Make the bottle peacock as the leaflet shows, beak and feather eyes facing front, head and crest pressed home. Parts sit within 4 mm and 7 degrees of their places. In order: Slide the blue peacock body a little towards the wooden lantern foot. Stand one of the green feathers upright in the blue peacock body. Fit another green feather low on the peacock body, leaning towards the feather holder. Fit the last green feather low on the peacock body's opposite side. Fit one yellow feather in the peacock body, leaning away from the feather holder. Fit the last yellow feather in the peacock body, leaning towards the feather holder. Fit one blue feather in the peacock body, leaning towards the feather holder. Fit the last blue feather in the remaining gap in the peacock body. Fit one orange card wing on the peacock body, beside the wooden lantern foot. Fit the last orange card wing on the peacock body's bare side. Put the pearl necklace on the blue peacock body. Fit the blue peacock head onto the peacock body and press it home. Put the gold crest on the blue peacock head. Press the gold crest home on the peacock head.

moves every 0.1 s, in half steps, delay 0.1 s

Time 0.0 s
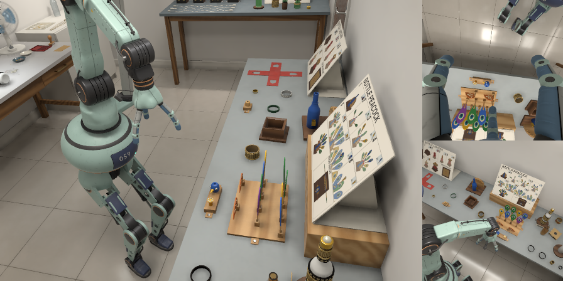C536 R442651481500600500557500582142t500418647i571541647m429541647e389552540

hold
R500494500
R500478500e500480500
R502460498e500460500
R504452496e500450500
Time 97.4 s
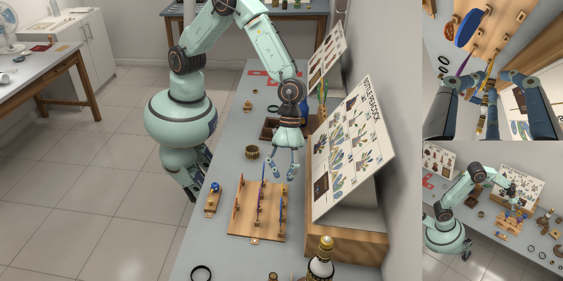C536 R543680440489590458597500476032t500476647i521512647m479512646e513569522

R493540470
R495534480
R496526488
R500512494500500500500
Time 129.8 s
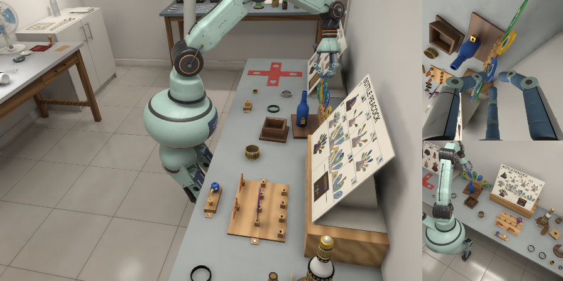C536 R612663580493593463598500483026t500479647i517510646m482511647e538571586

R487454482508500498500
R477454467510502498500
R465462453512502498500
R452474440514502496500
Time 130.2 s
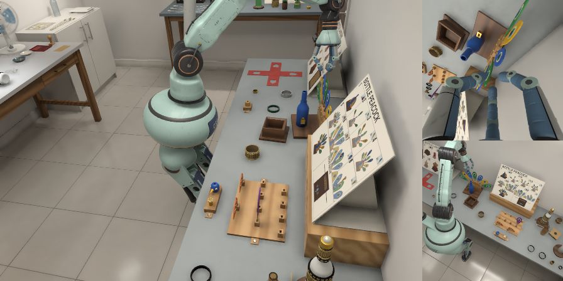C536 R608653575495595469598500482026t500479647i518510646m482511647e532564582

R440492428514502496500
R432504420514502498500
R430514420514502498500
R431520418512502498500
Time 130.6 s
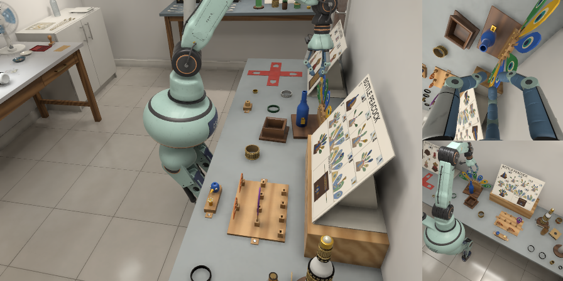C536 R595652559497598480598499481026t500479647i518510646m482511647e520554573

R432522420512502498500
R430522420512500498500
R430524420510500498500
R430526422508502498500
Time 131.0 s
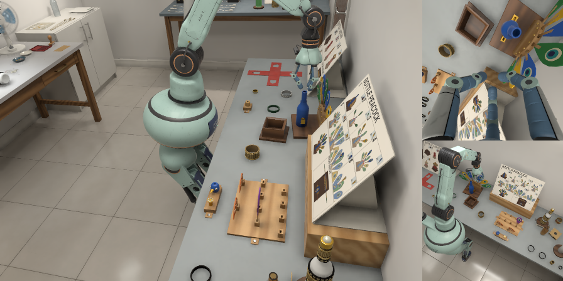C536 R578657540499599490598499480026t500479647i518510646m482511647e508547565

R430528422508502500500
R430528420510502500500
R434528422510500498500
R432530422508500498500
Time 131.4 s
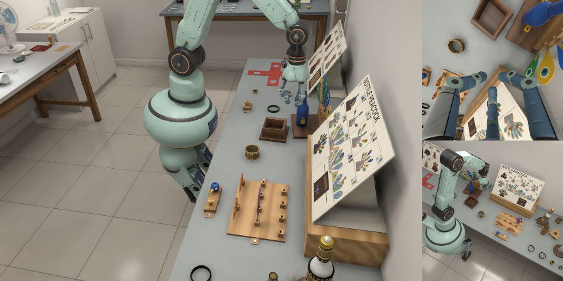C536 R565663525500600497598499479026t500479647i518510646m482511647e504546560

R432530422508502500500
R432532422510502500500
R430534422510500498500
R432536422508500498500
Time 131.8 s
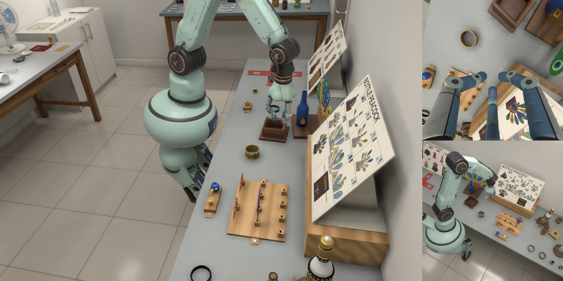C536 R550670508501600504598500478026t500479647i518510646m482511647e503548552

R432536422508502500500
R434536424510502500500
R434538424510502498500
R434542426510500498500
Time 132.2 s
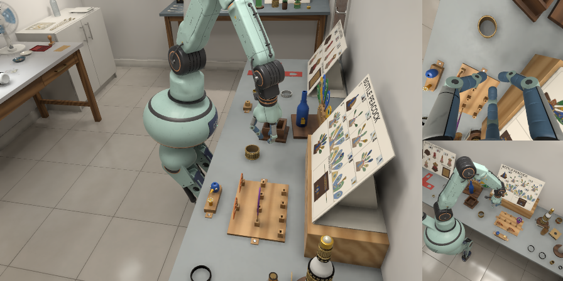C536 R535677492503599512597500477026t500479647i518510646m482511647e502552539

R434544426512500498500
R436544428512502498500
R438548430512502498500
R446550442510502498500
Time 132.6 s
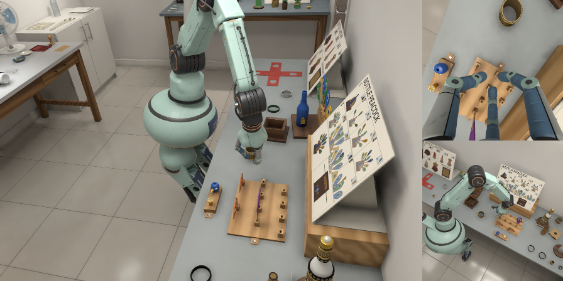C536 R521687476505598522597500476026t500479647i518510646m482511647e500561522

R461550461506502500500
R475546477504500500500
R488542492
R496538502
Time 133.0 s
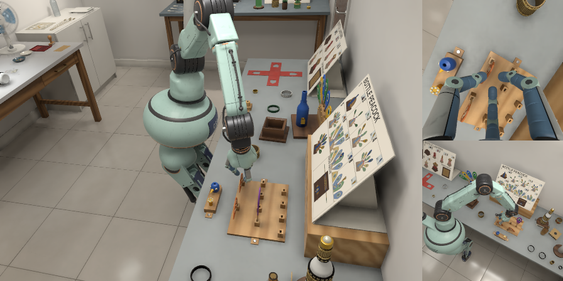C536 R513697469506596527597501476026t500479647i518510646m482511647e497571509

R500536508
R502524506
R500512504
hold
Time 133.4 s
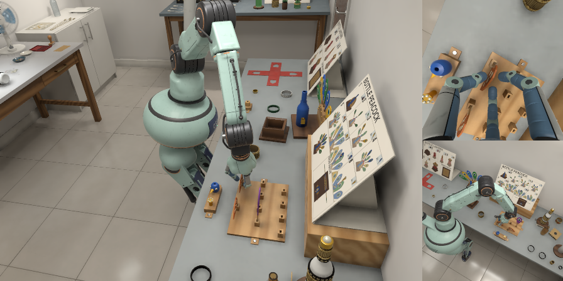C536 R513704470506596527597501476026t500479647i518510646m482511647e498575506

hold
hold
R496498498t500503499i498499499m503498499
R492498498t500507497i492496497m509495496
R494500498t500505500i497498501m505497500
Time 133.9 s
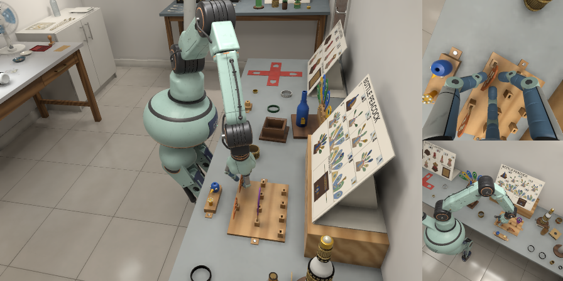C536 R512704469506596526597501476020t500482646i515509645m485509646e498575506

Rt500503501i498499501
Rt500502502i499499502m501499502
Rt500504500i496498500m503498500
Rt500505500i496497500m505497500
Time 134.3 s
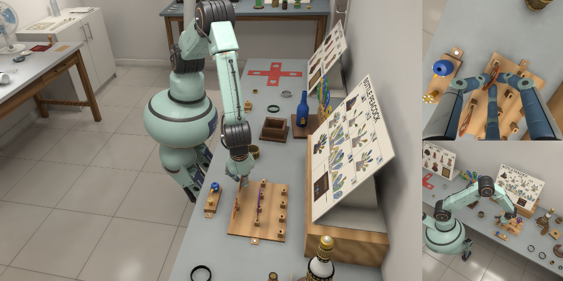C536 R512704469506596526597501476013t500486647i513508647m488507647e498575506

Rt500506500i495497500m505497500
Rt500503500i496497500m505497500
Rt500500499i495497499m500500499
Ri494496499m499500499
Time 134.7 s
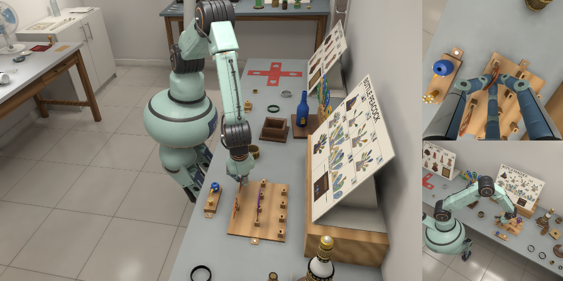C536 R512704469506596526597501476005t500489648i509506647m492506648e498575506

Rt500509496i493495495m508494495
Rt500516493i488492491m516490491
R498498500t500520490i483489486m521487486
R498484500i483488487
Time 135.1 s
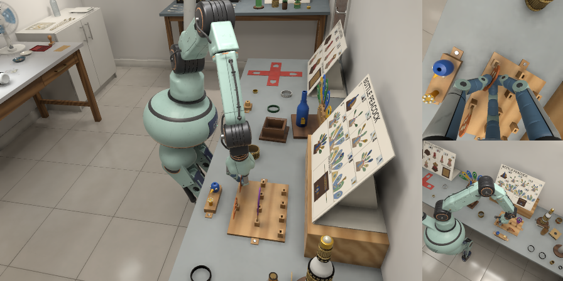C536 R512704469506596526597501476000t500491647i506505646m494505646e498575506

R500468500m518487487
R500452500t500517490i482488486m518487486
R502440502
R508442510
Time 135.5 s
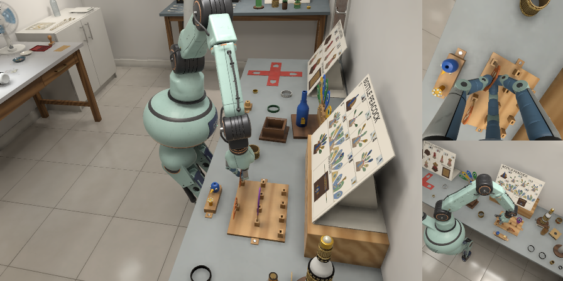C536 R512694469506596526597501476000t500491647i506505646m495505646e496569511

R517450521
R535464537498498502500
R550474554498496502500
R566482572498494502500
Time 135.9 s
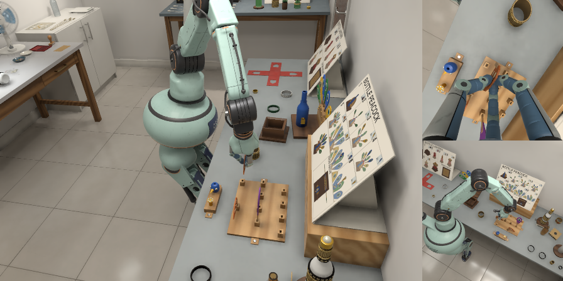C536 R519686477504597525597502477000t500491647i506505646m495505646e498562520

R572490580498494500500
R575494582498496500500
R575496584498498500500
R573498582498496500500
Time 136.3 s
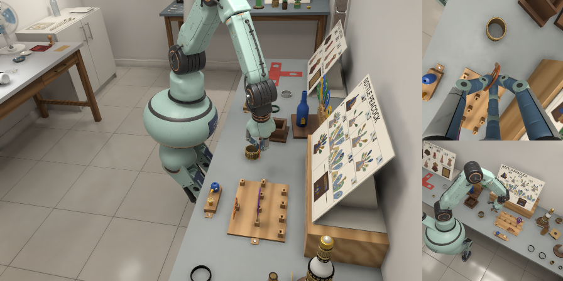C536 R533684492503597523598502480000t500491647i506505646m495505646e503558528

R573500582498496500500
R573502582
R574500580500498500500
R575500582498496500500
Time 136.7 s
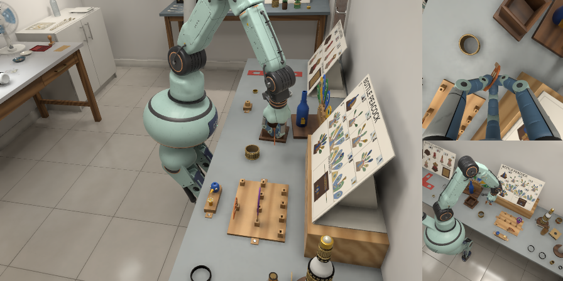C536 R549684510502598522598502482000t500491647i506505646m495505646e510556538

R574502580
R573502582500498500500
R573502582500498500500
R575500582500496500500
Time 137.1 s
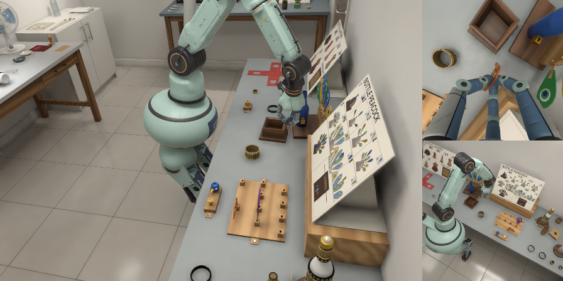C536 R565684528500598520599503484000t500491647i506505646m495505646e517557547

R574500580
R566502574500498500500
R556502562
R543500545
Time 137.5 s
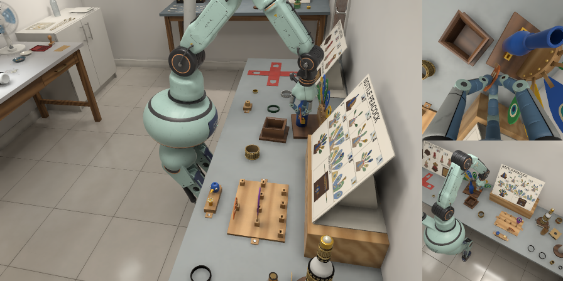C536 R580685545499598519599504487000t500491647i506505646m495505646e524560554

R527500529
R514500514
hold
hold
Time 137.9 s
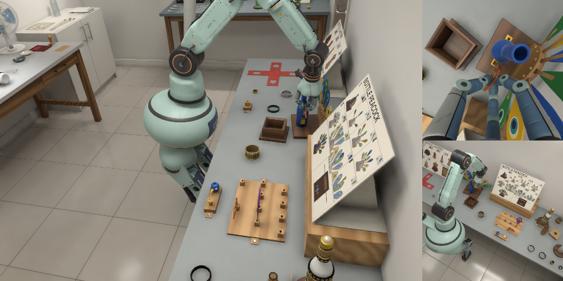C536 R585685550499598520599504486000t500491647i506505646m495505646e527561557

hold
R496508498500504500500
R496516496502506500500
R498520496
R498520498
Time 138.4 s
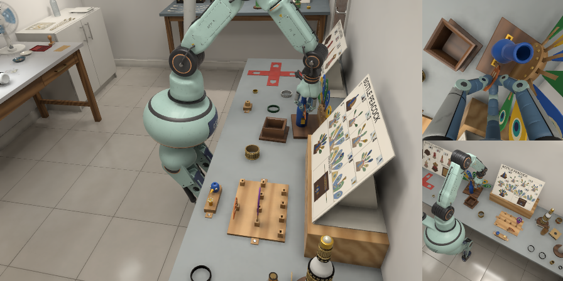C536 R585686550500598520599503484000t500491647i506505646m495505646e527562556

R500520500
R500520500
R500520500
R500520500
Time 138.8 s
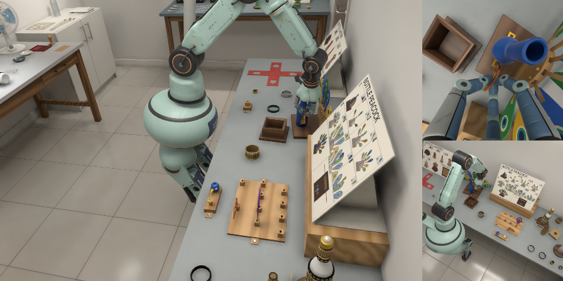C536 R585691550500598521599504484000t500491647i506505646m495505646e530564555

R500516500500500502500
R500510500
R500506500
hold
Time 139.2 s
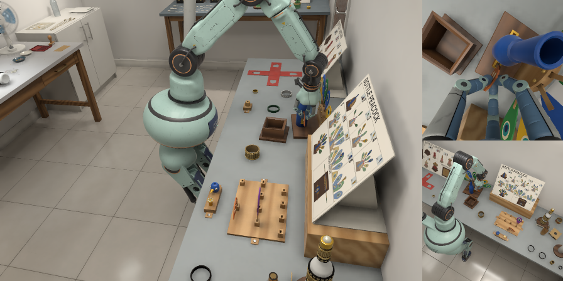C536 R585694550499598521599504484000t500491647i506505646m495505646e532566555

R500502500
hold
Rt500513493i486491490m514490490
Rt500504498i495497497m505497497
Rt500499500i501500500m499500500
Rt500497500i503501500m497501500
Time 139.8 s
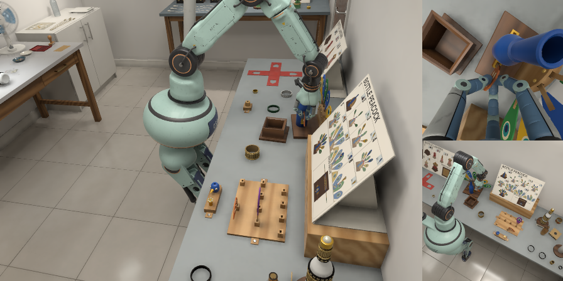C536 R585694549499598521599504484001t500490647i506505646m494505646e532566555

Rt500495500i504502500m496502500
Rt500493499i506503500m493503500
Ri506503500
Rt500497500
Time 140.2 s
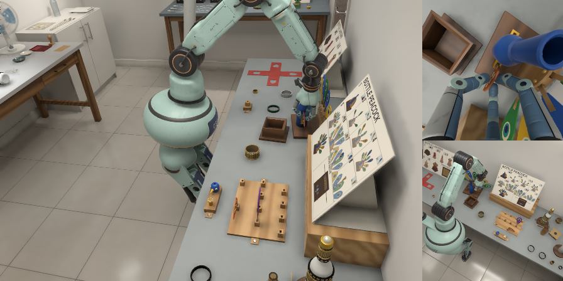C536 R585694550499598521599504484013t500484647i511508646m489508646e532566555

R500498500t500496500i506502500m494502500
R502486496
R504474492
R504468490
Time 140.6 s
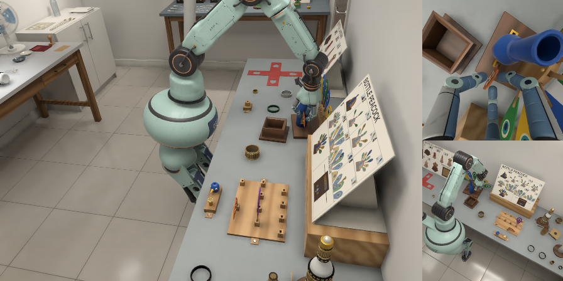C536 R585692549499598521599504484024t500480646i517510646m483510646e531566555

R498468486
R489470474
R479472461500502498500
R464476447
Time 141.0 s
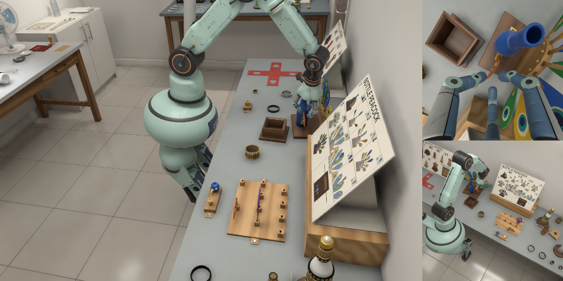C536 R584686545499598521599504484026t500479646i518510646m482510646e528563554

R448480430502502500500
R438486420502502500500
R435490416502502498500
R433492414
